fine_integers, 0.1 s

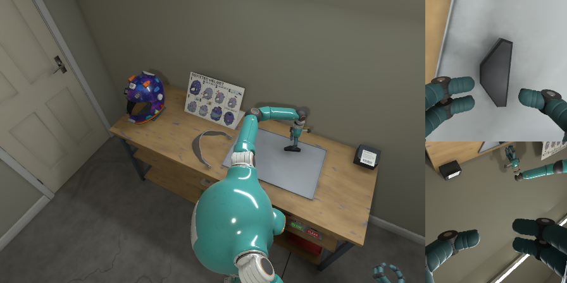R 564 -197 1061, 2 100 -2, -92 3 39, 34, tips 0 -26 130, 12 25 130, -12 25 131. L 392 574 858, -2 -14 -99, -15 -98 14, 46, tips 0 32 130, 12 -30 131, -12 -30 131. Base. Camera -74 -445 2211, -3 62 -79, 100 -1 -5
56383,-19671,106142,-9835,15196,14668,3377,0,-2601,12993,1151,2471,13038,-1151,2501,13066,39211,57393,85783,29874,-2345,-191,4558,0,3236,12978,1152,-3023,13124,-1152,-3041,13093,0,0,0

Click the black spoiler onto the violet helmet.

56382,-19659,106130,-9834,15198,14670,3376,0,-2581,12990,1152,2482,13029,-1152,2512,13057,39143,57182,85861,29746,-2335,-229,4548,0,3222,12965,1151,-3037,13119,-1151,-3020,13088,-11,9,0
